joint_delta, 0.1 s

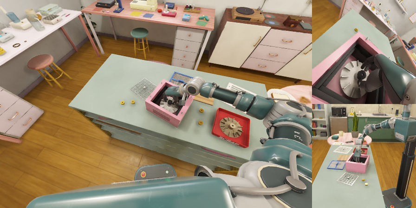R joints 54 56 -78 103 73 -40 -11, 506 -132 66, 1 0 -100, 58 81 0, 34, tips 15 22 124, 24 71 126, 6 71 125, -10 41 66, -21 39 60. Torso joints 760. Base. Head -5 58. Camera 122 -11 667, 53 -4 -85, -9 -100 0

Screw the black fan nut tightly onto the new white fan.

R528476492429706443184501t500500501i500500500m500500500r500500500l500500500 B500500500 E501499
